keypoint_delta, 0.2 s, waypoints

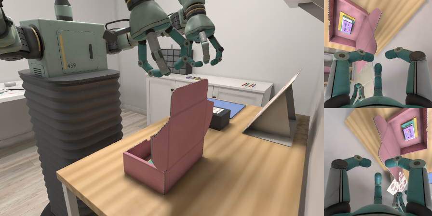R 17 69 430, 39 92 -10, 13 5 99, 35, tips 0 -25 133, 22 13 133, -22 13 133. L 136 70 592, 20 92 -35, 91 -4 41, 26, tips 0 27 133, 16 -9 129, -16 -9 129. Base. Camera 396, 0 33 94, 100 -1 0

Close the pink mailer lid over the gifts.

R505515495501500504499500496t500499500i501501499m500500500 L500515490507500503493500497t500498500i507496504m494497504 B500499500
